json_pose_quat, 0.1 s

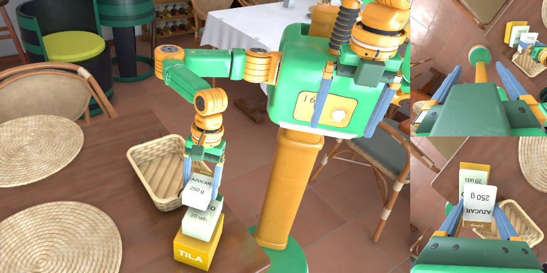R 332 -254 166, 17 -2 -99, -8 -100 0, 59. L 331 -5 413, 0 0 -100, 0 -100 0, 80. Camera 819 -141 724, -77 -17 -62, -25 97 4
{"right": {"position": [0.332, -0.254, 0.166], "rotation": [0.005, 0.996, -0.040, 0.084], "gripper": 0.059}, "left": {"position": [0.331, -0.005, 0.413], "rotation": [0.000, -1.000, 0.000, 0.001], "gripper": 0.080}}

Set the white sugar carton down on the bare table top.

{"right": {"position": [0.321, -0.302, 0.177], "rotation": [0.007, 0.996, -0.041, 0.084], "gripper": 0.057}, "left": {"position": [0.330, -0.005, 0.413], "rotation": [0.000, -1.000, 0.000, 0.000]}}
